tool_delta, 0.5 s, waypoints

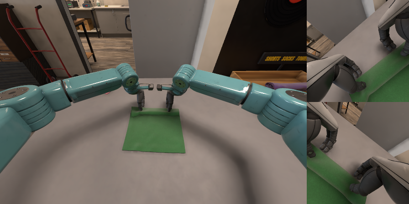R 80 439 433, -11 97 -23, 4 24 97, 24, tips 15 27 124, 21 66 126, 4 66 125. L -62 437 438, 9 97 -24, -3 -24 -97, 24, tips 15 -27 124, 21 -66 125, 4 -66 125. Base. Head 0 43. Camera 1284, 0 68 73, 100 0 0

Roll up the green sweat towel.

R500500505500500500500t500500500 L499500506t500500500 B500500500
